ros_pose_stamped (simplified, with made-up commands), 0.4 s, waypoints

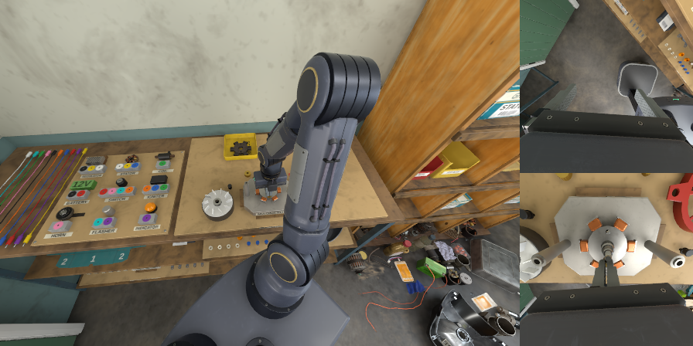R 298 -350 96, 0 0 -100, -53 -85 0, 2. L 326 440 326, 0 0 -100, 0 -100 0, 110. Base. Head -43 52. Camera 27 -51 739, 45 -42 -79, -68 -73 0
right_pose: {position: {x: 0.2983, y: -0.3503, z: 0.0958}, orientation: {x: -0.962, y: 0.274, z: -0.002, w: 0.000}}
right_gripper: {position: 0.0024}
left_pose: {position: {x: 0.3259, y: 0.4404, z: 0.3263}, orientation: {x: 1.000, y: 0.000, z: -0.001, w: 0.001}}
left_gripper: {position: 0.1100}
base: {forward: 0.0000, left: 0.0000, turn_left: 0.000}
head: {pan: -0.745, tilt: 0.909}

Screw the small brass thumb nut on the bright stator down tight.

right_pose: {position: {x: 0.2962, y: -0.3499, z: 0.0965}, orientation: {x: -1.000, y: -0.025, z: -0.004, w: -0.002}}
right_gripper: {position: 0.0251}
left_pose: {position: {x: 0.3259, y: 0.4405, z: 0.3265}, orientation: {x: 1.000, y: 0.000, z: 0.000, w: 0.001}}
base: {forward: 0.0001, left: 0.0001, turn_left: 0.000}
